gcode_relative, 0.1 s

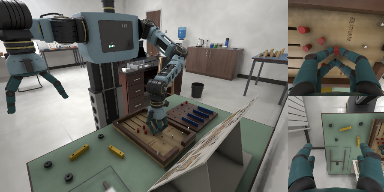R 289 -410 1079, 0 0 -100, 0 100 0, 112, tips 19 -66 131, 19 66 131, -19 66 131, -19 -66 131. L 407 -16 820, 2 0 -100, 100 7 2, 7, tips 18 12 130, 19 -11 131, -19 -6 128, -19 4 128. Base. Camera 786 -434 1256, -68 61 -41, 67 74 -2

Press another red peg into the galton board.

T2 G91 G1 X0.0 Y-0.2 Z-1.1 A0.0 B0.0 C0.0 S0.0
T2 M100 (index) 0.0 0.9 -1.0
T2 M100 (middle) 0.0 0.9 0.0
T2 M100 (ring) 0.0 0.1 -0.9
